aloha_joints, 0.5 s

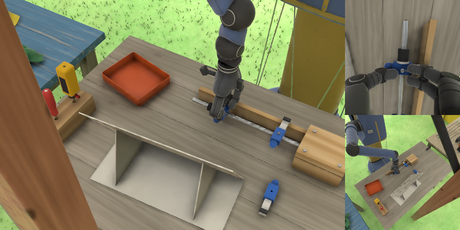R joints 112 15 -122 106 -59 13 -10, 708 8 68, 0 0 -100, -99 -15 0, 19, tips 0 -21 159, 15 20 160, -15 20 160. Torso joints 680. Camera 1431 461 1043, -47 -44 -76, -65 76 -4
[1.951, 0.267, -2.136, 1.857, -1.035, 0.228, -0.174, 0.12, 0.000, -0.021, 0.159, 0.015, 0.020, 0.160, -0.015, 0.020, 0.160, 0.680]

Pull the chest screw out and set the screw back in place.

[1.950, 0.266, -2.135, 1.858, -1.035, 0.228, -0.172, 0.05, 0.000, -0.016, 0.159, 0.015, 0.013, 0.160, -0.015, 0.014, 0.160, 0.680]
